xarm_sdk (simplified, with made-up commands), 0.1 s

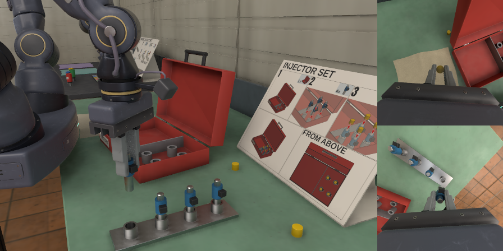R 336 -352 145, 0 0 -100, -58 -82 0, 21. L 321 308 185, 50 -5 -87, -10 -100 0, 18. Base. Camera 364 -840 382, 15 93 -33, 99 -17 -1
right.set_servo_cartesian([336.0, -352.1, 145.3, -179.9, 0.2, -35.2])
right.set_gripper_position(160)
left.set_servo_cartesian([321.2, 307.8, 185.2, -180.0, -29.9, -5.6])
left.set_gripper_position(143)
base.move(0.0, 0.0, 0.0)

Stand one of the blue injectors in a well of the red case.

right.set_servo_cartesian([342.2, -335.3, 152.8, -179.9, 0.3, -24.7])
right.set_gripper_position(83)
left.set_servo_cartesian([321.5, 307.7, 185.1, -179.9, -29.9, -5.6])
left.set_gripper_position(76)
base.move(-0.1, -0.1, 0.0)
